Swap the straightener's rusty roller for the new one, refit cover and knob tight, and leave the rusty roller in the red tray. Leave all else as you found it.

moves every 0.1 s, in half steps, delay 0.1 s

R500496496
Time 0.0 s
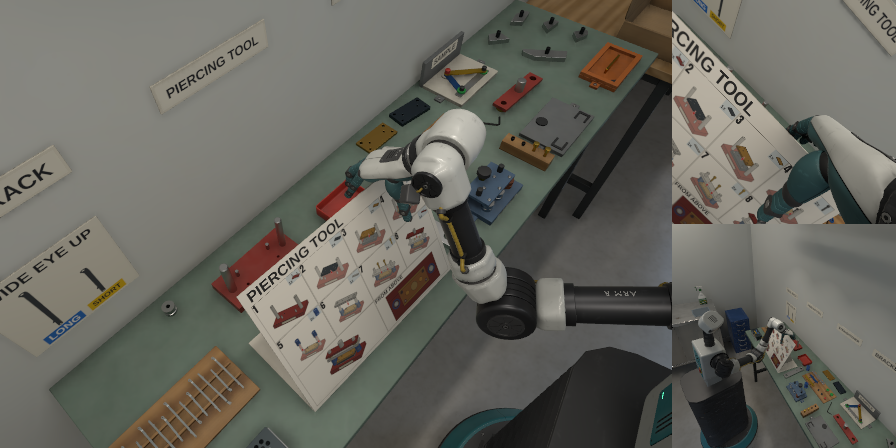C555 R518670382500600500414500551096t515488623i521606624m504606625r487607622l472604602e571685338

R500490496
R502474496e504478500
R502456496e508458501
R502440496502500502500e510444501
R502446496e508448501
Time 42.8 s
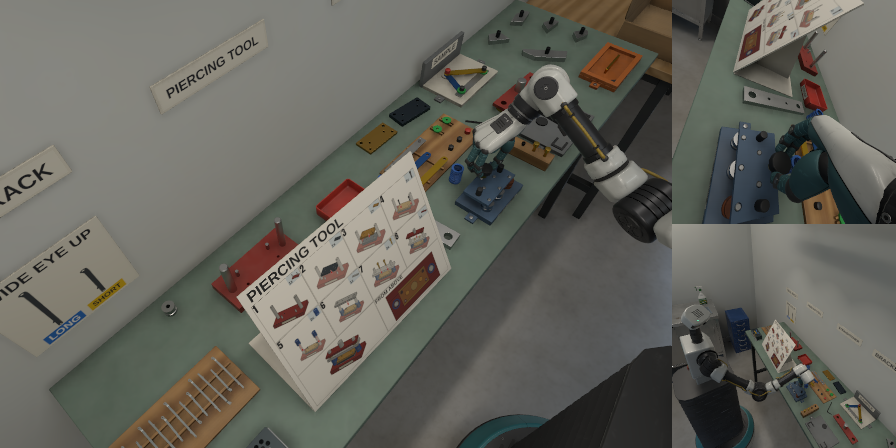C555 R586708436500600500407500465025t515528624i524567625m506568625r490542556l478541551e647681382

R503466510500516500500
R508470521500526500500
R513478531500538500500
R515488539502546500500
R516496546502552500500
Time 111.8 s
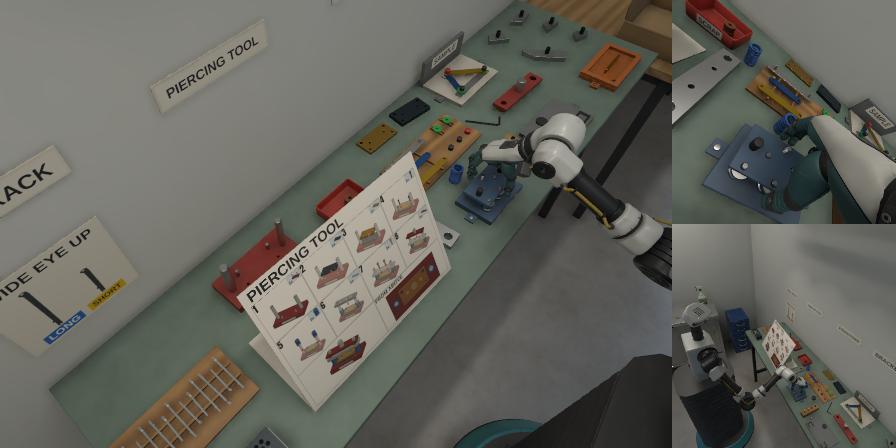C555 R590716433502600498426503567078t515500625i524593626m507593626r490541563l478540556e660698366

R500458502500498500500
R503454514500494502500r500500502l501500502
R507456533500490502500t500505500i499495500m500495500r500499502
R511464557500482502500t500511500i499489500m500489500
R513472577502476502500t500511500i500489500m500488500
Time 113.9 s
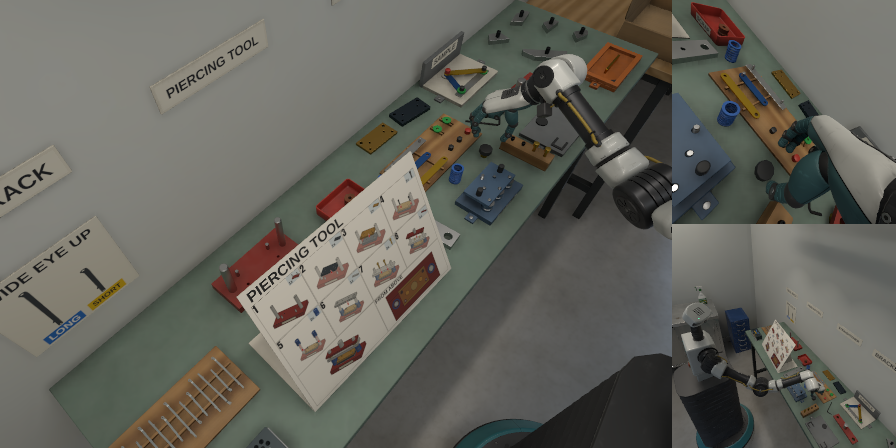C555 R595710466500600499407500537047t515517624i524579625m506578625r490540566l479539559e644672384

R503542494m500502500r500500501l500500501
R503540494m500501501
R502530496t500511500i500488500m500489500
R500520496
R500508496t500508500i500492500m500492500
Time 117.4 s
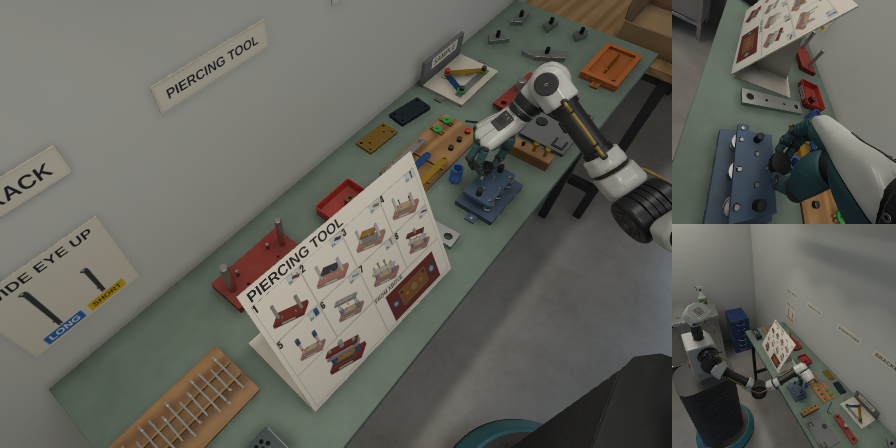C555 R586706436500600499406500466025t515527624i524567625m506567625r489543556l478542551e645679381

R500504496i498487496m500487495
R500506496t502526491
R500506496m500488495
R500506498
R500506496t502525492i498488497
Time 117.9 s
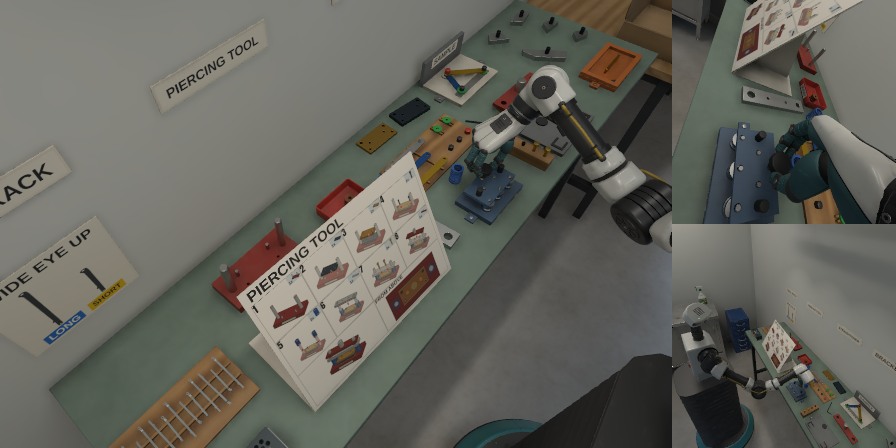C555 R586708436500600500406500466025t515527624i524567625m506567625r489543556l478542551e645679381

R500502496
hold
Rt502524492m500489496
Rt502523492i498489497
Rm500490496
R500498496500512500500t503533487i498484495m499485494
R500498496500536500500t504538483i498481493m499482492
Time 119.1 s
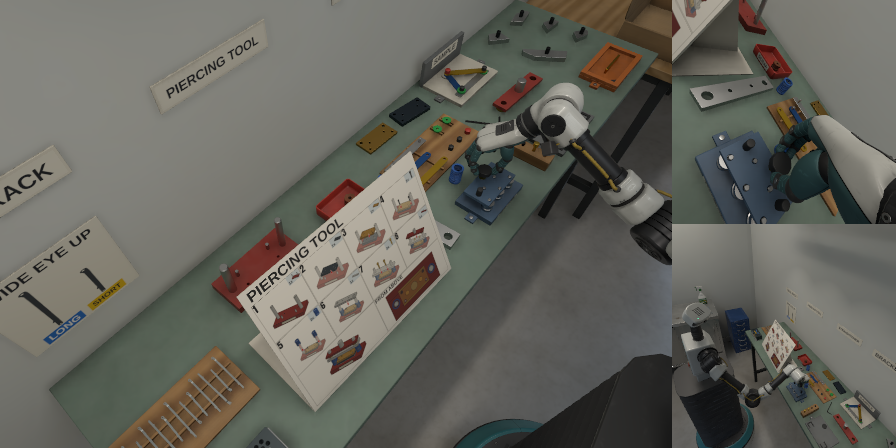C555 R586709436500600500405500530024t514528624i524567625m505567625r489543556l478542551e657689375

R498500496500612500500t504533486m500483493
R498500496500614500500t505531488i497485495m499484494
R498500496500616498500t505530489m499485494
R498500496500618498500
R498500496500620498500t504529489
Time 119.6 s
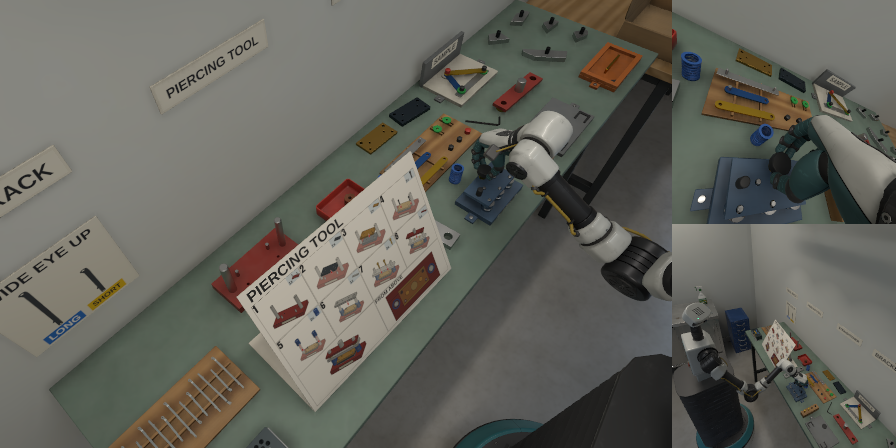C555 R586709436499600499473501596025t514527624i524567625m506567625r489543556l478542551e643700362

R498500496500618498500
R498500496500618498500
R499500494500618498500t503524492i499488496m500488495
R499498494500600498500t501509498i499495499m500495499
R499498494500572498500t500499500i500501500m500501500
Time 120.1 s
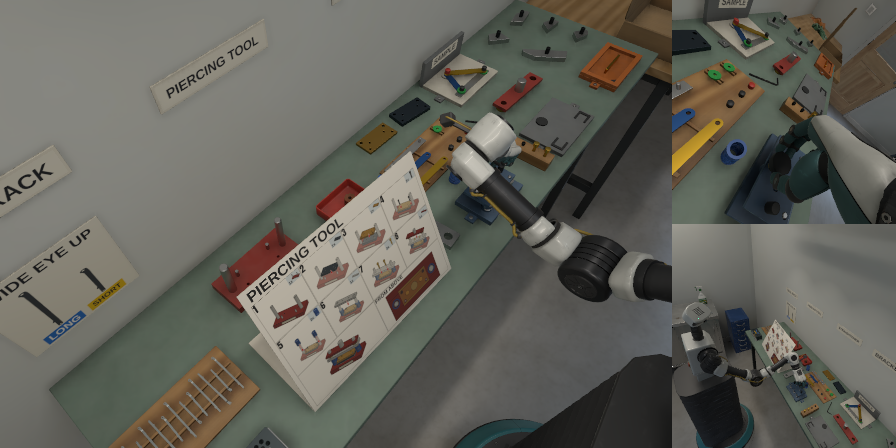C555 R586709436499600500568501573025t514528624i524567625m505568625r489543556l478542551e617692358

R501498494500522498500t500497500i499503500m500502500
R501498494500472500500t500495500i500504500m500504500
R500498496500428500500t500493500i500505500m500505500r500499502l500499501
R502498496500398500500t500495500i500504500m501505500r500498506l501498505
R504496498500384500500t501498500i500502500r500498504l500498504
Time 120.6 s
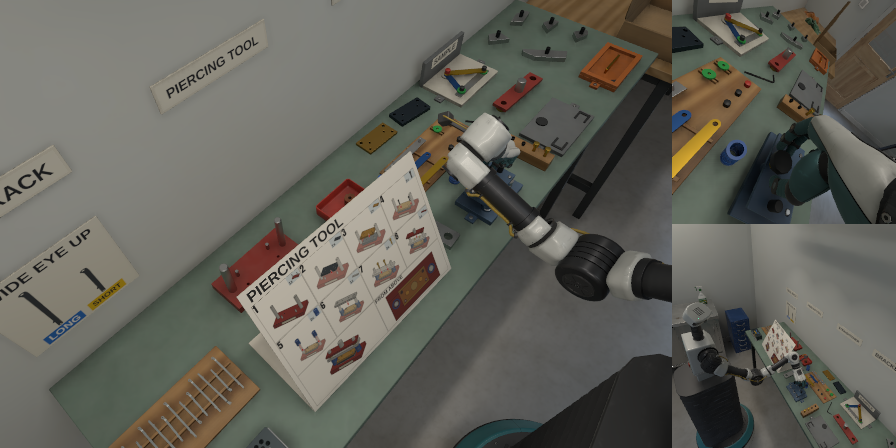C555 R585710436500600500558500581037t514521624i524573625m505573625r490543557l478541551e616691358

R504496498500382500500i500499500m501499500r500499507l501499506
R502496498500384500500i500498500r500499505
R500496498500382502500m500497500l501500504
R500494498500384502500
R502494498500386502500r500500501
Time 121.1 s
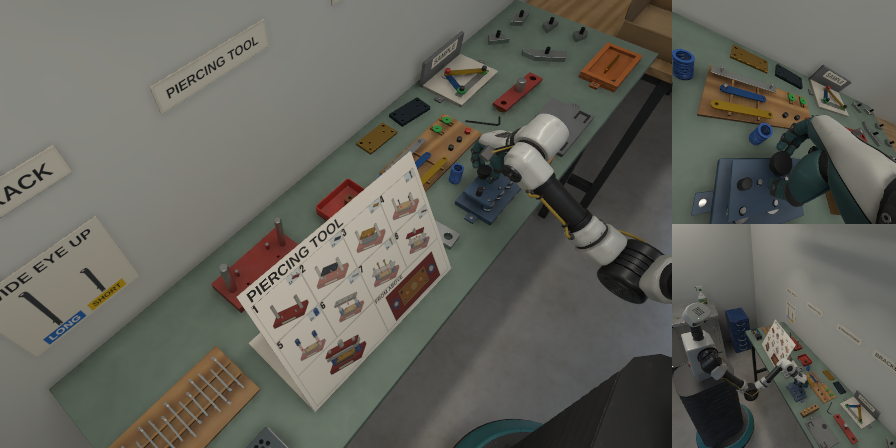C555 R586710436500600500459500591037t515520624i524573625m506573625r490540565l479539558e641701361

R502496498498388502500
R502496498498392502500
R500494500498394502500
R500494500498396502500
R500494500500406502500t500504500i500495500m500495500
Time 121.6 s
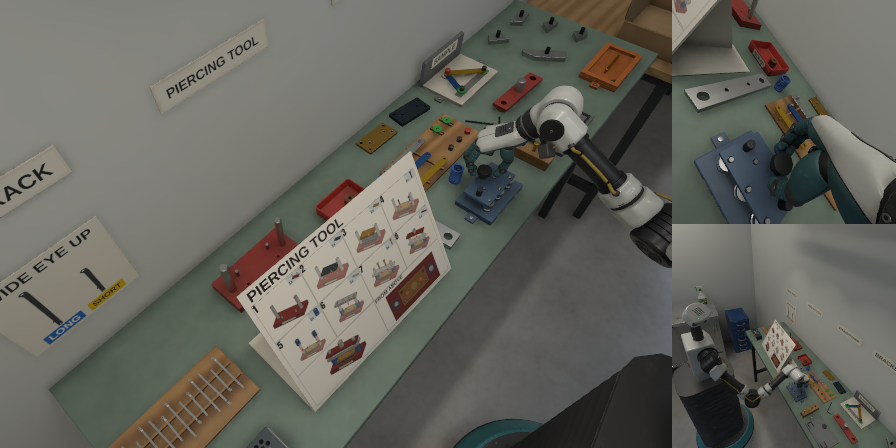C555 R586710436501600500402501518037t515520624i524573625m506572625r490540566l479539559e657690374

R500494500500420502500
R500496498500450502500t500504500i500495500m500495500
R502496496500500500500t500503500i500497500m500497500
R502496496500546500500t500504499m500498499
R504496496500580498500t502520494i499491497m500491496r500500498l500500499
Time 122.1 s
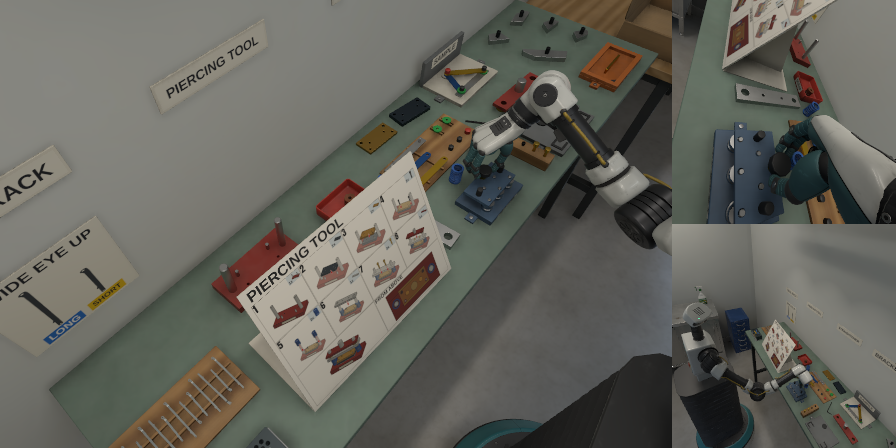C555 R586710436500600499402500479029t515524624i524568626m506568626r490540566l479539559e647682380

R502496496500596500500t504534487i498483494m499483492r500500497l500500497
R501496494502604500500t505536485i497481493m499480491l501500497
R499496494502608500500t505536485i497479493m499479491r500500497
R498496496502610500500i497480493r500500497l501501498
R498496496500610498500t506532487i497482494m499480492l500500498
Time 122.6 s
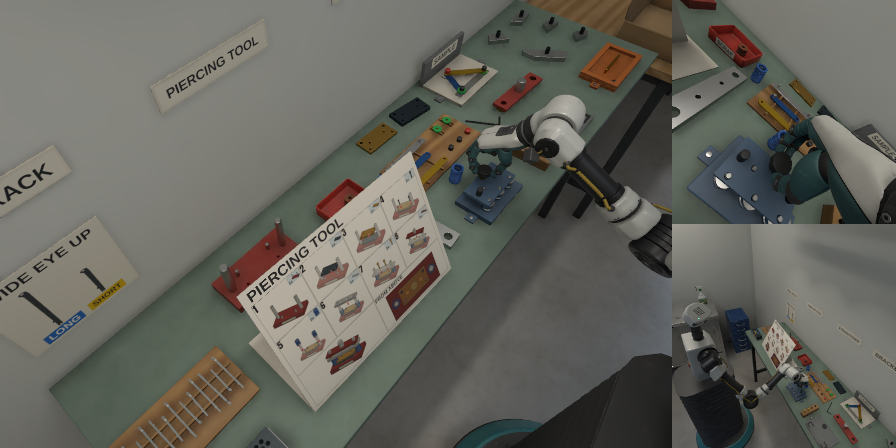C555 R586710436499600499421500561025t514527623i524566625m507568625r490540562l479539556e657694371

R498496496500614498500t506528490i497485495m499484494r500500497l500500498
R498496496500618498500t505522493i497488496m499487495l500500498
R499496494500620498500t504518495i498490497m499489496r500501497l500501498
R499496494500618498500t504514497i498492498m499491497l500501498
R499496494500618498500t503512497i499493498m499492497r500501498l500501498
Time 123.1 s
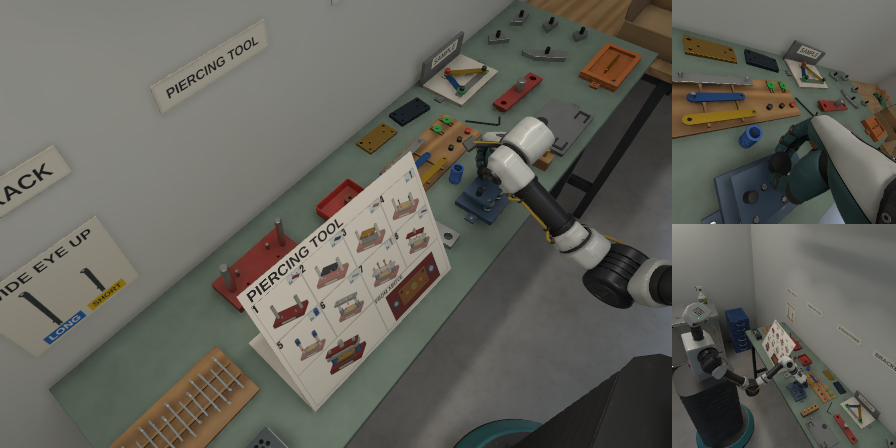C555 R586710436499600499511501599026t515527624i524567625m506568625r490541558l478540553e633700359

R497496494500618498500i499492498m500491497
R497496494500602496500t501506499i500496499m500496499l501500500
R496496496500578496500t499500500i499500500m500501500r500500501l500500501
R497496494500530498500t499497500i500502500m500503500
R499496494498480500500t500496500i500504500m500504500
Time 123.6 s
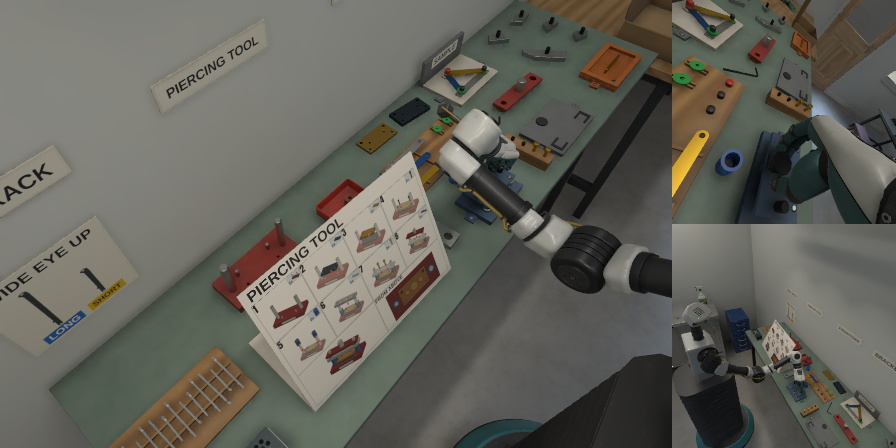C555 R586710436500600501582500557029t515525624i524569625m506569626r490541558l478541552e613687360

R501496494498434500500
R502496496500404500500
R502496496500388500500
R502496498500384500500t500499500l500499501
R502496498500382502500r500499502
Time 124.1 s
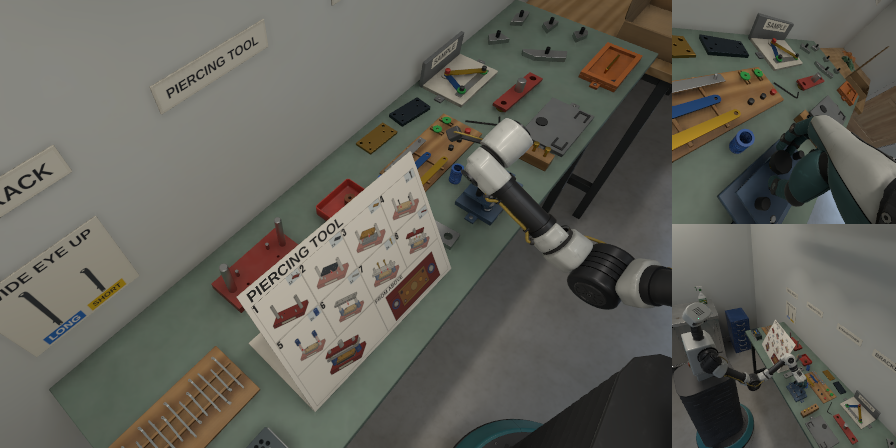C555 R586710436500600500524500597036t515522624i524572625m506573626r490541558l478541552e624697357

R502496498500382502500l500500502
R502496498500384500500r500500504l500500503
R502496498500386500500r500500504l501500503
R500496498498388502500r500500504l501500503
R500494498498390502500r500499503
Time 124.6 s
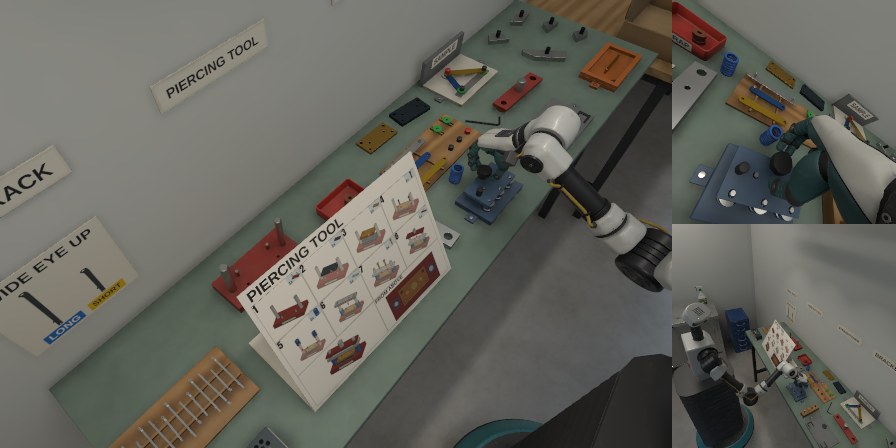C555 R586710436501600500429501571036t515521624i524572625m506573626r490540563l478540556e650698366

R502494500498394502500r500500502l500500502
R502494500498396502500r500500502
R502496500498400502500t500504501i500495500m500494500l501499502
R500494500500414502500
R498494498500436502500t500504500i500495500
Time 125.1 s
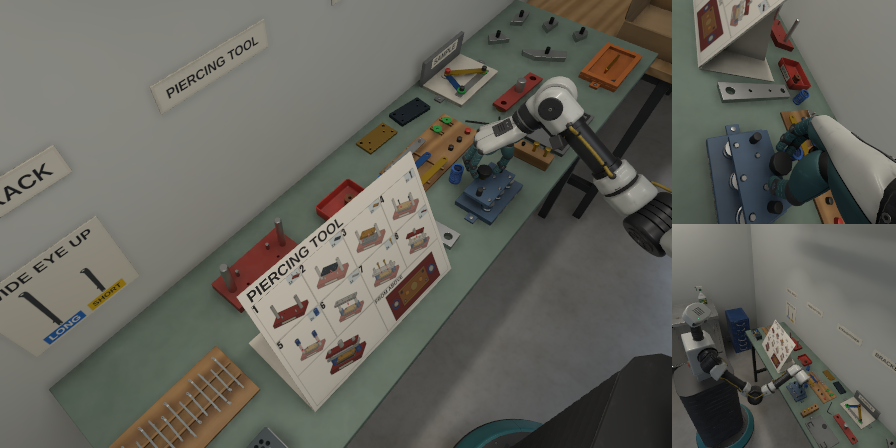C555 R586710436501600500401501487032t515523624i524570625m506570626r490540566l479540559e652685378

R500494496500466500500t500501499i499499500m500498499
R502496496500488500500t501516496i499493498m500493497r500500498l500500499
R502496496500498500500t502529490i498488496m500488494r500500497l500500497
Rt503537485i498483494m499483492
R500494496500506500500t503532488i498485495m499484493r500500497
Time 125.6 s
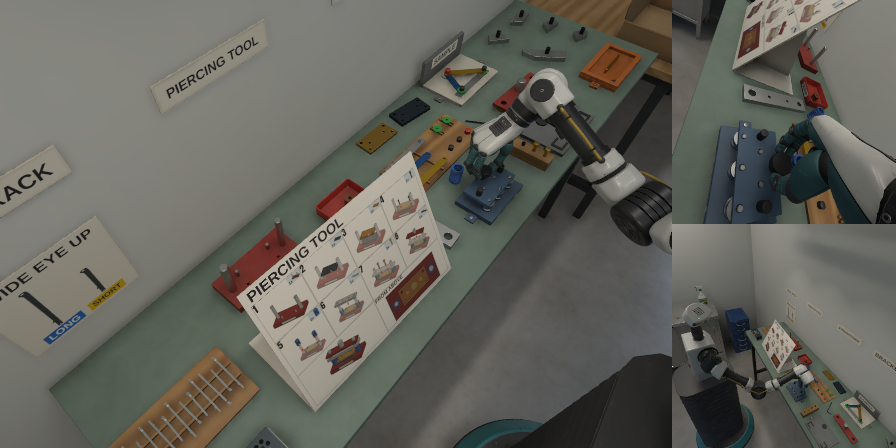C555 R586710436500600499406500466026t515526624i524567625m506567625r490540564l479540558e645680380

R500494496500526500500t502523493i499489497m500488496r500500497l501500498
R500494496502550500500t502522493m501489496l501501498
R500494496502576500500t502519494i498491498m501491497r500500497l501501498
R500496496500592500500t502515496i498494498m500493497r500500497l500500498
R500496496500602500500t502513497m499493498l500500498
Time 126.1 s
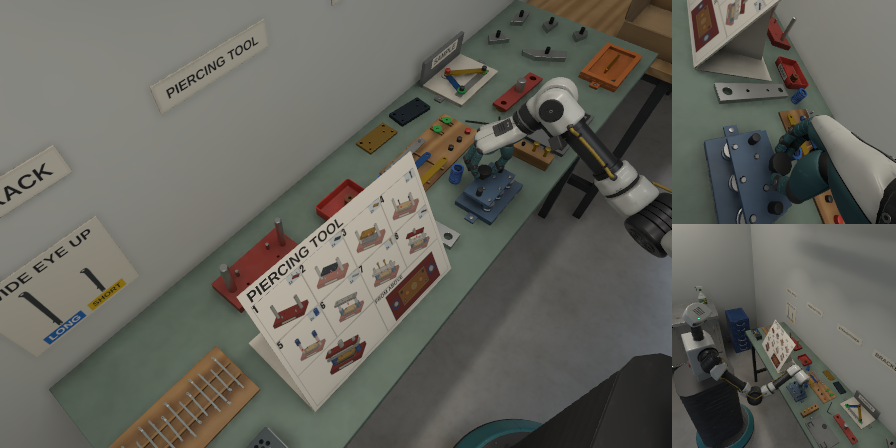C555 R586710436500600500400500506026t514526624i524567625m507568625r490540560l479540554e653686377

R501496494500606500500t502514496m499492497r500501497l500500498
R499496494500610500500t502518495i499491498m499490497l500501498
R498496496500612500500t503523493i499488497m500487495
R498494496500614498500t504528490i498485496m500484494r499501499
R498496496500616498500l500501499
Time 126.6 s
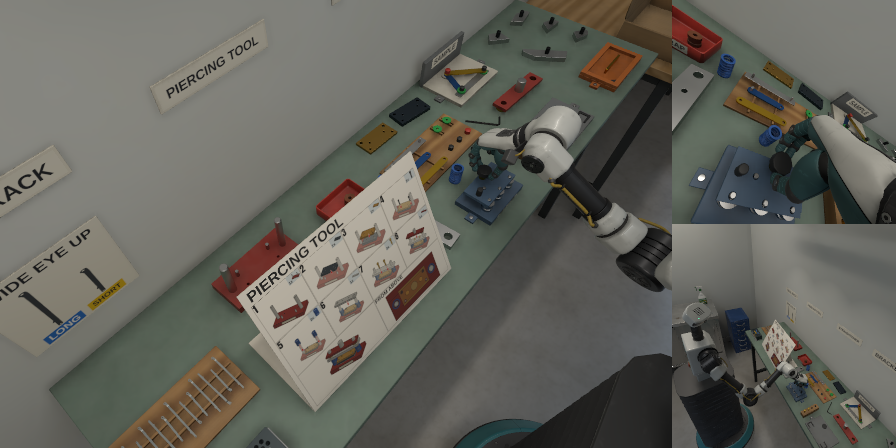C555 R586710436499600499447500585026t514527624i524567625m506568625r490541557l479541552e651698366

R498496496500618498500r499502499
R499496494500620498500t504527491i498486496
R498496496498618498500t503525492i498487496m500486495
R498496496498620498500t503522494i499489497m500488496
R497494494498606498500t501511497i499494498m500494498
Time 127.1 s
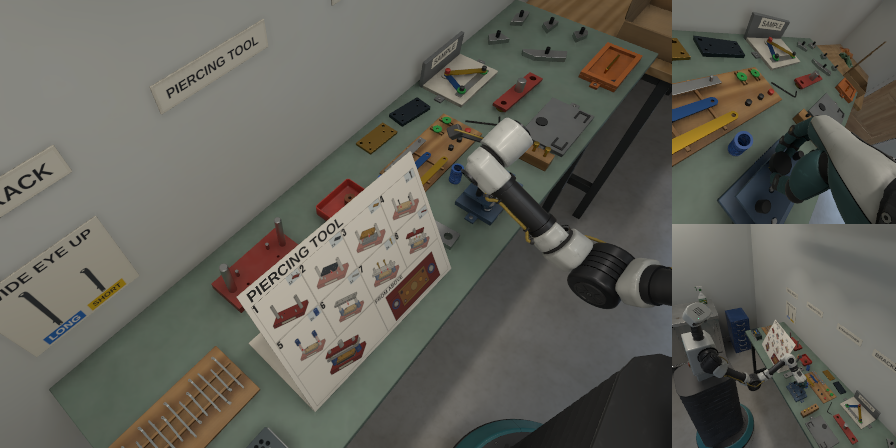C555 R586710436498600500546500589026t515527624i524567625m506568625r490542556l478542551e624697357

R497494494498586498500t500501500i499500500m499500500
R499494494498542498500t500498500i499502500m500502500
R501496494498490498500t501496500i500504500m500503500
R501496494498442500500t501495500i500504500m500503500
R502498496498408500500
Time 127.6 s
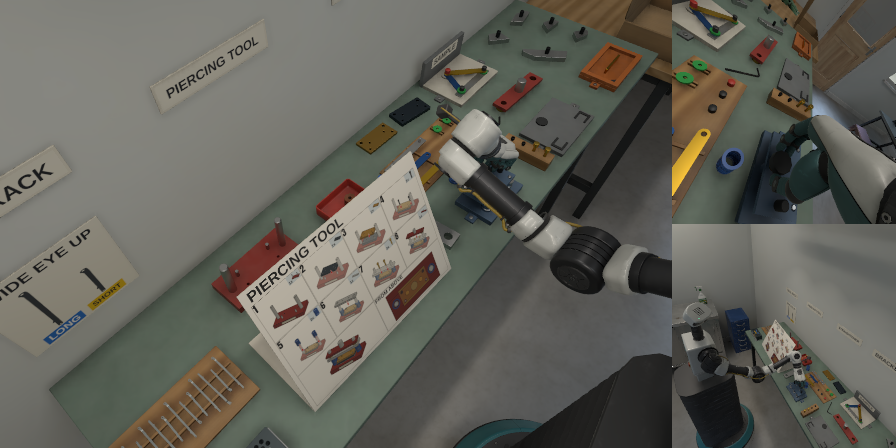C555 R585710436500600500575500566032t515524624i524571625m506571626r490542556l478542551e613687359

R502498496500390500500
R502498498500382500500i500499500m500500499r500499501l500499501
R502496498500382502500i500499500r500499502
R502496498500380502500r500498506l501498505
R502496496500382500500r500499504l500499503
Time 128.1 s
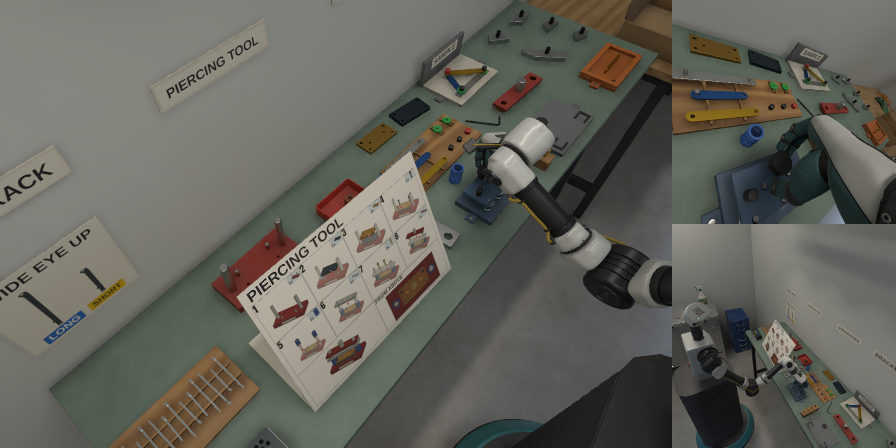C555 R586710436500600500486500599037t515521624i524572625m506573625r490541557l478541552e633700358

R500494498500386500500l501499506
R500496498498388502500r500500502
R500496498498392502500i500501500l501499504
R502496498498394502500r500500502l500500502
R502494500498394502500r500500502l500500501
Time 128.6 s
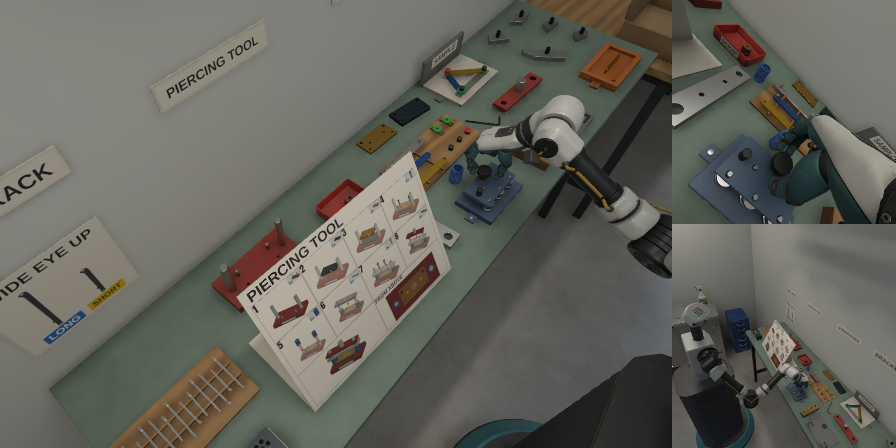C555 R586710436501600500410501543037t515521624i524572625m506573625r490540563l479539559e656694371

R502494500498398502500t500505500i500495500m500496500r500500503
R500494500498414502500
R500494498498434502500t500505500i500495500m500496500
R500494496500480500500t500501500i500499500
R500496496500528500500t501513497i499493498m500495498r500500499l501500499
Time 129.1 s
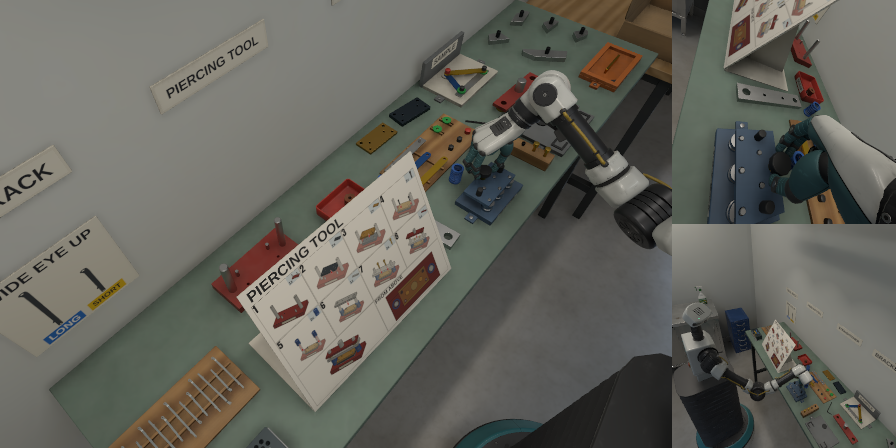C555 R586710436500600499404500471030t515524625i524568626m506569625r490540566l478539559e647682380

R502496496502570500500t503529490i498486495m500488495r500500497l501500497
R502496496502592500500t505540483i497480493m499482492
R500496496500602500500t505534487i498483495m499485494r500500497
R498496496500604500500t504527490i498484495m500486495r500500497l501500498
R498496496500608500500t504530489i498483495m500485495l501500498
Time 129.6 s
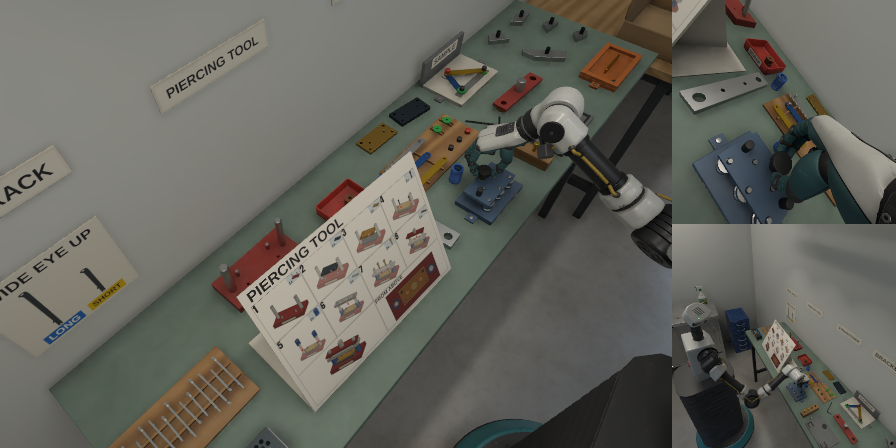C555 R586710436500600499407500538025t514527624i524567625m505568624r490540562l479539556e657690374

R498496496500612500500t504529489m500486495r500500497l500500498
R498496496500612500500t504523492i498488496m500489496r500501497l500500498
R498496496500616498500t503519494i498490497m500491497l500500498
R498496496500618498500t503515496i498491498m500493498r500501497l500501498
R498496496500618498500t503514496i498491498l500501498
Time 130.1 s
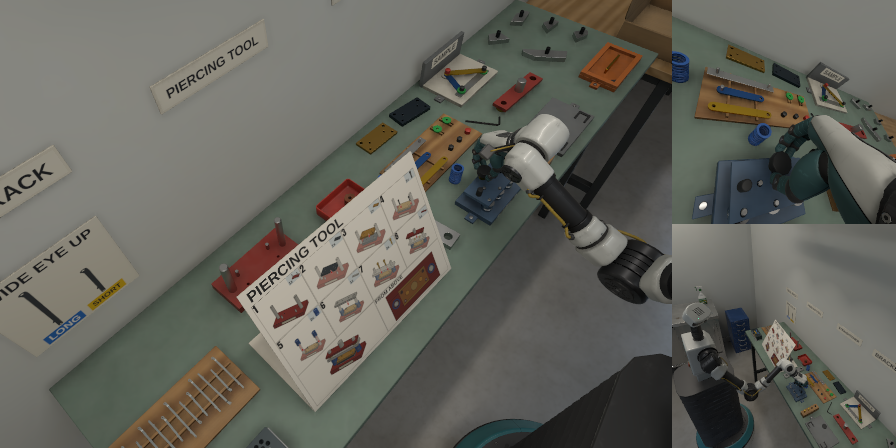C555 R586710436499600500482500598026t515527624i524567625m506568625r490541558l479540553e641701361

R498496496500618498500r500501498
R496496496498618498500l500501499
R496496496498608498500t501509498i499495499m500496499
R498496496498588498500t500501500i500499500m500499500r500500501l500500501
R499496494498552498500t500498500i500502500m500502500r500499501l500499501
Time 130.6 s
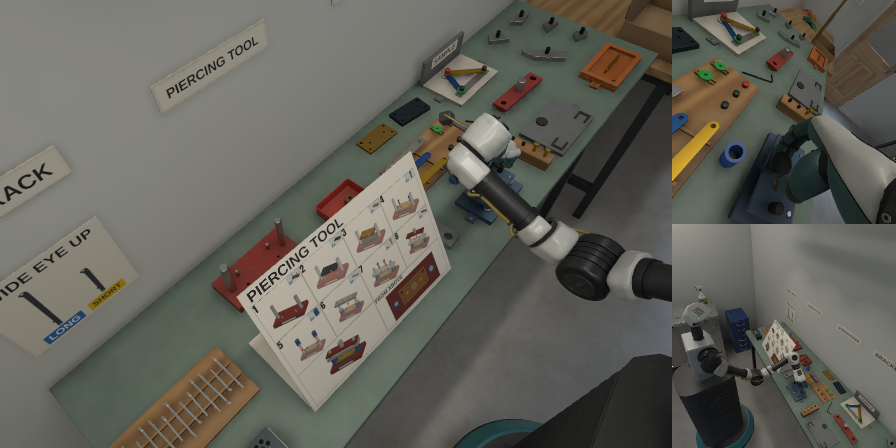C555 R586710436499600501573500569027t514526624i524568626m506568625r490542556l478541551e616691358

R499496494498500498500t501496500i500504500m500504500
R501496494498452500500t501496500i500504500m500504500
R503498494498414500500
R502498496500392500500
R502498498500384500500t500499500m500499500r500500502l501500502
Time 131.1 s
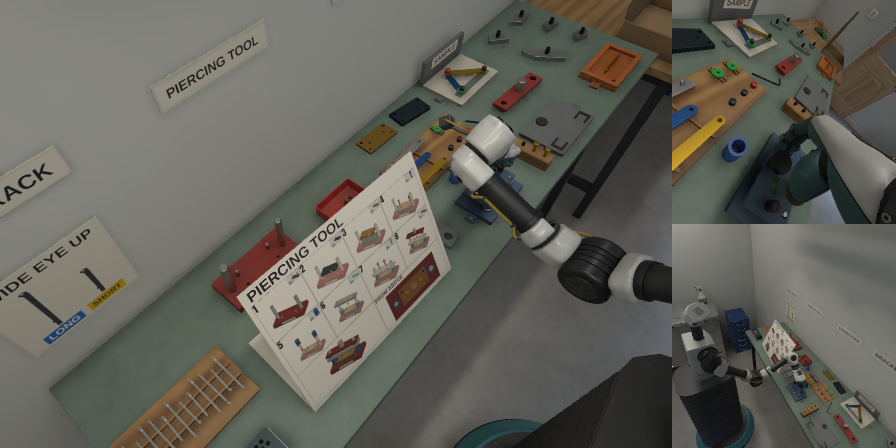C555 R585710436500600500551500586036t515522624i524572626m506573625r490541557l478540552e618693358

R502496498500382502500r500498503l500500503
R502496498500380502500r500499505l500499503
R502496498500380502500l500500502
R502494498500384500500l501500502
R500494498498388500500r500500502
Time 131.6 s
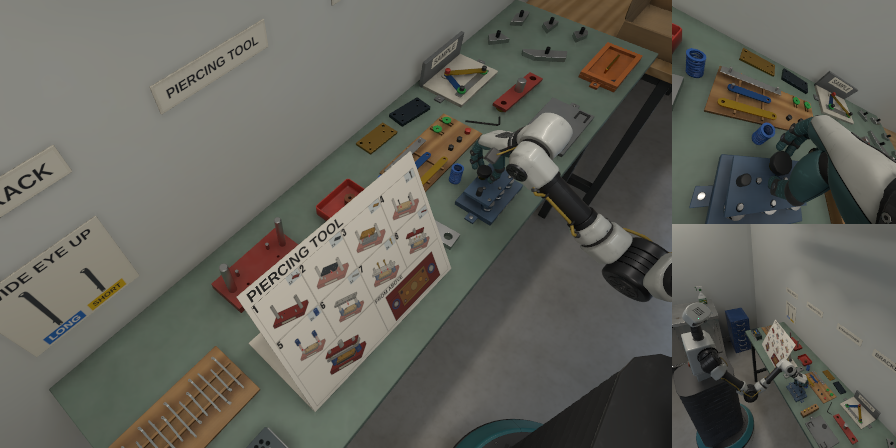C555 R586710436500600500451500587036t515521624i524573626m506572625r490539562l478540556e644701362

R500496498498390502500r500500502l500500502
R500496498498394504500r500500502
R502496500498394502500r500500502l500500502
R502494500498398502500t500502500i500496500m500497500r500501502l501499502
R500494500498410502500t500504500i500494500m500495500
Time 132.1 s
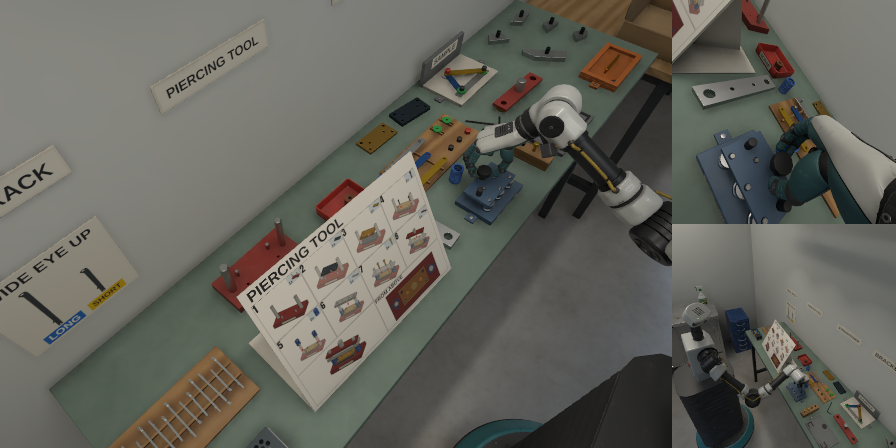C555 R586710436501600500401501510036t515521624i524573626m506572625r490539565l478540558e656689375

R500494498500428502500t500504500i500494500m500495500
R500494496500454502500t500504501m500496500
R500494496500478500500t500508498i499494498m500496498r500500499
Rt502524493i498487496m500489496r500500497l500500498
Rt503534486i497482494m500484493
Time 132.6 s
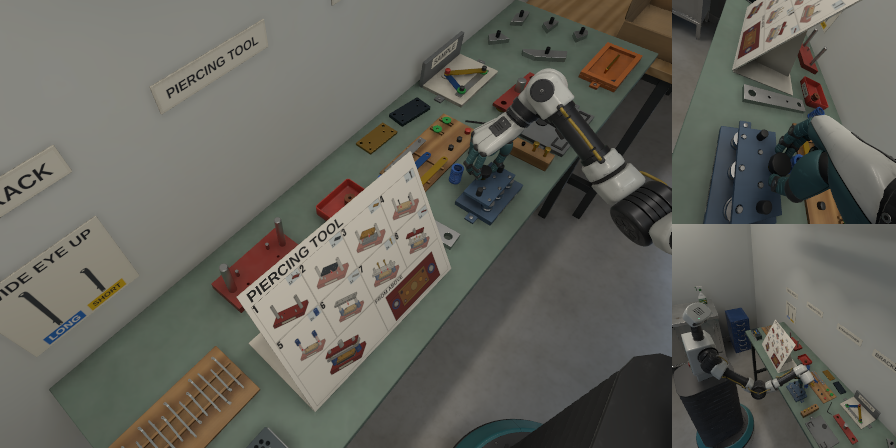C555 R586710436500600499406500466027t516525625i524567625m506567625r490540566l479539559e645680380

R502496498500502500500t502529490i498485496m500487495r500500497l501500497
R502496498500518500500i498484495m499486494r500500497
R500496496500540500500t501525492i498485496m499487495l501501497
R500496496502566500500t501522493i497488496m499489496r499500497
R500496496502588500500t501516495i498491497m500492497r499500497l500500498
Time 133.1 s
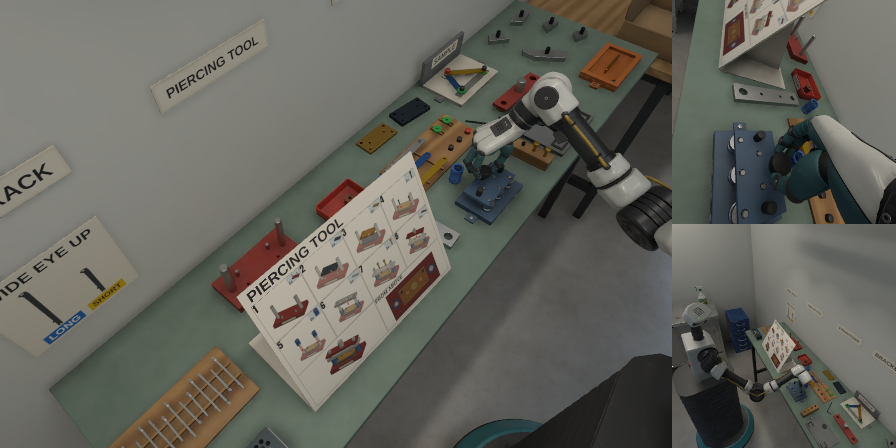C555 R586710436500600499401500484025t515526624i525565625m506567625r491540561l480539555e648682379

R502496496502600500500t501511497i498494498m500494498l500500498
R500496496500606500500t501508498i499494499m501495499r500501497l500500498
R500496496500606500500t501510498i499493499m500493498l500501498
R500496496500608500500t502516496i498490498m500490497
R500498496500612498500t502517495i498490497r500501499l500501499
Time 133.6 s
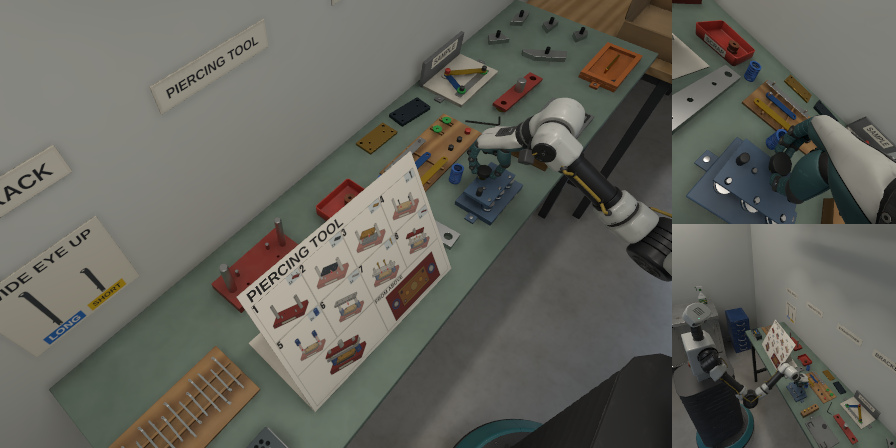C555 R586710436499600500426500567027t514526624i524566626m506568626r490541557l479540552e656695370

R498498496500616498500t502515496r500501499l500501499
R499498494498620498500t502514496i499491497m500492497
R501496494498618498500t502513497i499492498r500501499l500501499
R499496494498620498500r499501499
R499496494498620496500t502515496i498491498m500491497
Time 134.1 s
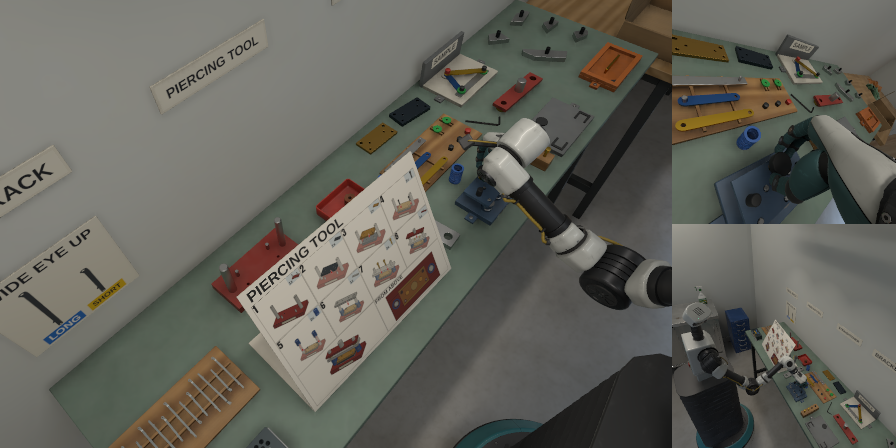C555 R586710436498600500519500598026t515526624i525566626m506567625r490542556l478542551e631700358

R497496494498614498500t501511497i498493498m500494498r500501500
R497496494500592498500t500503499i500498499m500498499r501500500
R499496494498562498500t500499500i500501500m500501500
R499496494498510498500t501496500i500503500m500503500
R499496494498462500500t501495500i500505500m500504500
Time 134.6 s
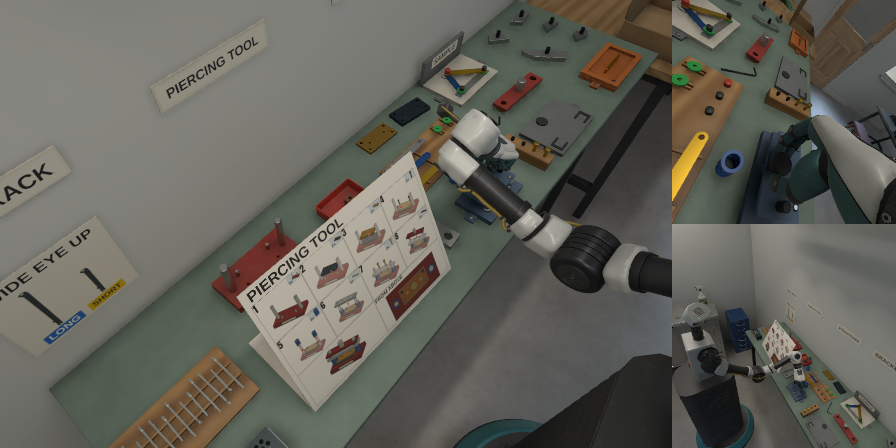C555 R586710436500600501582500557029t514525624i525568626m507569626r491542556l478542551e612686360

R501498494498420500500
R502496496498394500500t500499500
R504498496500384500500i500501500r500499501l500499501
R502496498500380502500i499501500r499499502l501498503
R502496498500382502500r499498506l501498505
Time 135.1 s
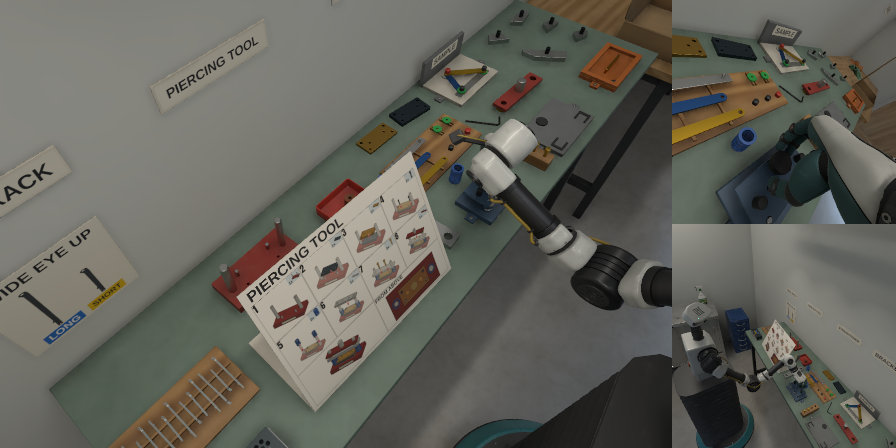C555 R586710436500600500516500599036t515521624i525572626m507573626r491542556l478541551e626698357

R500496498500382500500l501498505
R500496496500384500500l500499502
R500496498500386502500r500500502l500500502
R502496498498390502500r500500502l500500502
R502496498498394502500
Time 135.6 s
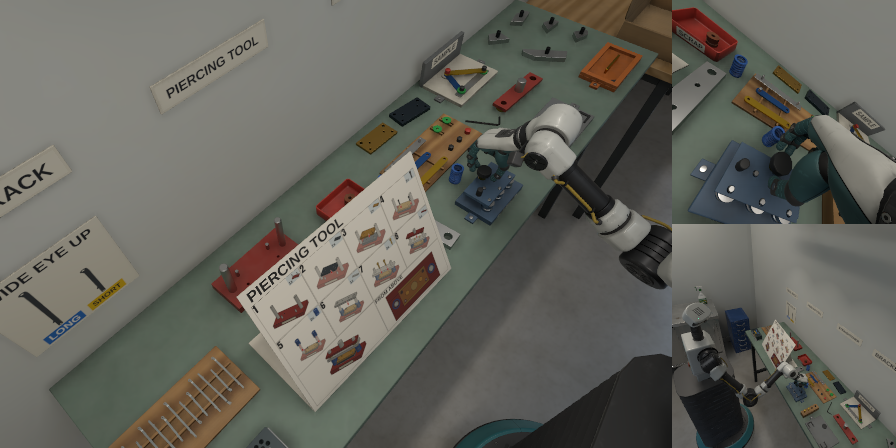C555 R586710436501600500424500565037t515521624i524573626m507573626r490540562l478539556e652698367

R500494500498394502500r500500502l500500502
R500494500498396502500r500500502
R500494500498406502500t500504501i500494500m500494500r500500502l501500502
R500494498498424502500l501500501
Rt500504500i500494500m500494500r500500501
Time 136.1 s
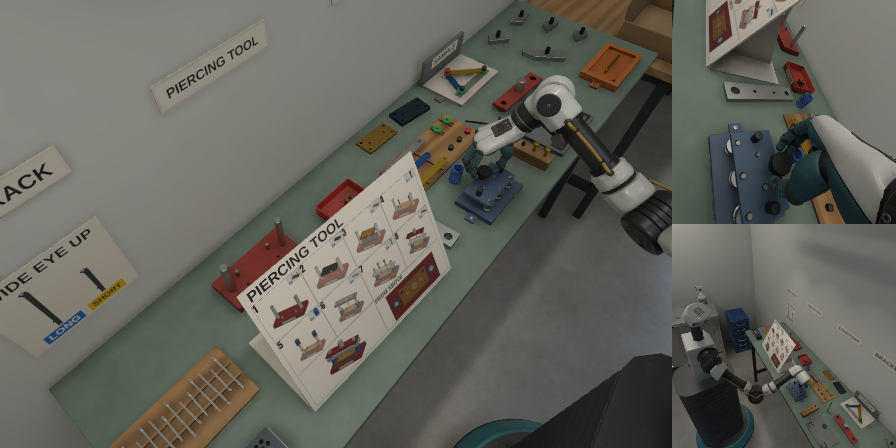C555 R586710436500600500402500482032t515523625i524570626m507570626r490540565l479539559e651684378

R502494496500510500500t500507498i499496499m500497498
R502496496502556500500t501522493i498490497m499491496r500500498l500500498
R502496496502584500500t503533488i498485495m499485494r500500497
R502496496500598500500m499485494l501500497
R500496496500604500500i498484495m500484494r500500497l501501497
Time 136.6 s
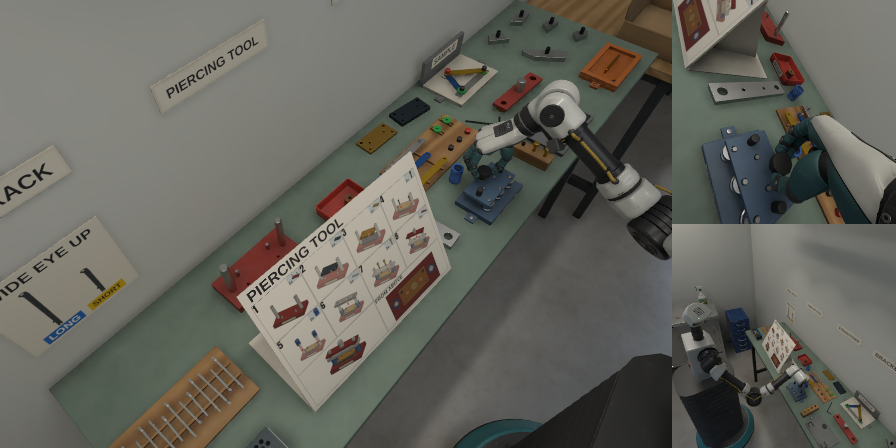C555 R586710436500600500401500513025t514527624i524567625m506568625r490540564l479539558e655687377

R498496496500606500500t504527490r500500497
R498496496500610498500t504525492i497486496m499486495l500500498
R498496496500612498500t504520494i498490497m499489496r500500497l500500498
R498496496500614498500t504516496i498491498m499491497l500500498
R498496496500618498500t503514497i499493498m500492498r500501497l500501498
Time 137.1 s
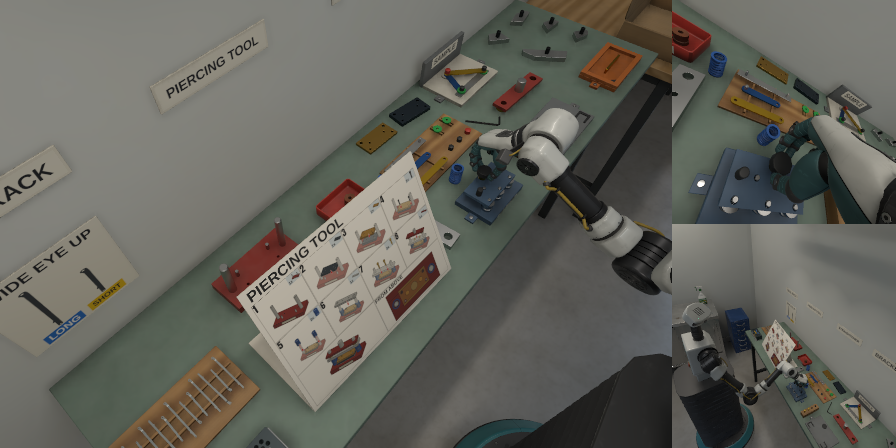C555 R586710436499600499453500588026t514527624i524567625m506568625r490540560l479540554e649699365

R499496494500620498500t502512497m500493498l500501498
R499496494500618498500t502512497r500501498l500501498
R498496496500618496500t502511497r500501498
R496496496498618496500t502510498i499494499m500494498r500501499
R497496494498598498500t501504499i500498499m500498499
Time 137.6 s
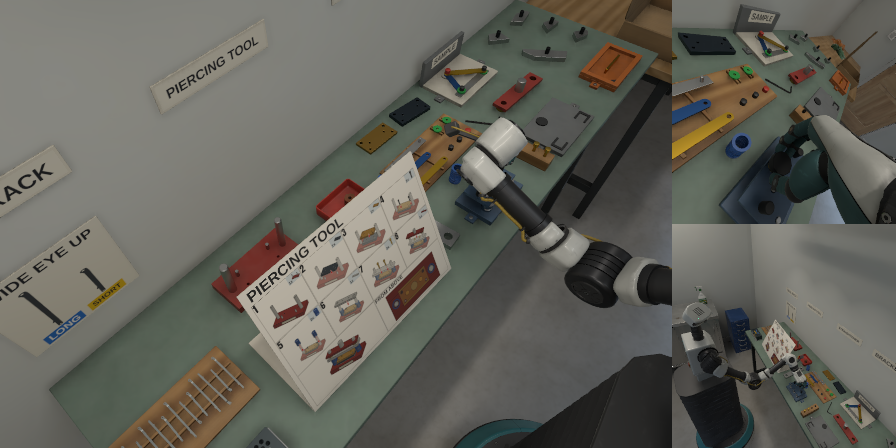C555 R586710436499600501553500585027t515526624i524567625m506568625r490541557l478541551e622696357

R499494494500572498500t500499500i500501500m500501500r500499501l500500501
R499494494500520498500t500497500i500503500m500503500
R499496494498470500500t500495500i500505500m500504500
R501498494498426500500t500496500
R502496496500400500500m500502500
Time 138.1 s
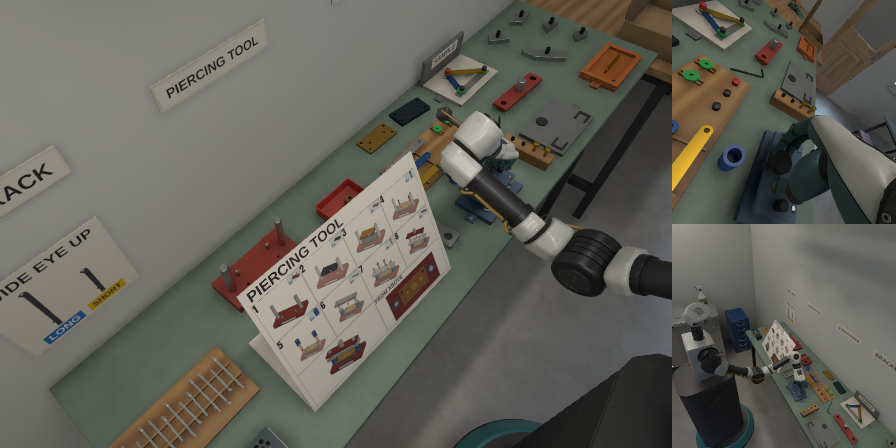C555 R585710436499600500572500570035t515523624i524572625m506572626r490541557l478541552e614688359

R504496498500386500500
R502496498500382500500i500499500m500499500r500500502l501498502
R502496498500380500500m500499500r500501505l501498503
R500496498500382502500i499499500r500500505l500499502
R500496498500384502500l500500502
